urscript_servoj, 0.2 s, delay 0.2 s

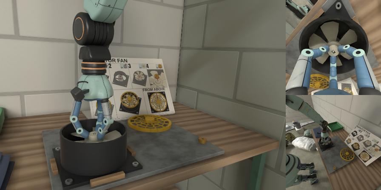R joints -14 23 108 -3 42 -8, 429 111 90, -3 -1 -100, 91 41 -3, 24, tips 0 -20 147, 18 11 146, -17 9 146. Torso joints 243. Camera -58 233 299, 86 -46 -21, -46 -89 5
servoj([-0.2412, 0.4085, 1.8808, -0.0538, 0.7292, -0.1393])
rq_move(211)
set_thumb([0.000, -0.020, 0.147])
set_index([0.018, 0.011, 0.146])
set_middle([-0.017, 0.009, 0.146])
set_torso([0.243])

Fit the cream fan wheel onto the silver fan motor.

servoj([-0.2406, 0.4184, 1.8868, -0.0546, 0.7124, -0.1386])
rq_move(239)
set_thumb([0.001, -0.008, 0.141])
set_index([0.006, 0.001, 0.140])
set_middle([-0.006, 0.001, 0.140])
